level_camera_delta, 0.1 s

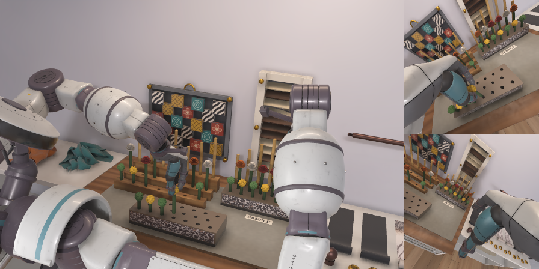R 274 490 995, 0 100 0, 36 0 93, 119, tips 21 -14 152, 30 130 154, 6 130 155. L -55 676 1192, 0 100 -5, -37 -4 -93, 21, tips 21 -38 153, 31 -80 153, 5 -78 151. Base. Camera 860, 2 38 93, 100 -5 0

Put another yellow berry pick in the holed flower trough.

R500500500 L499510500500500500485t500491498i500504499m500504498 B500500500
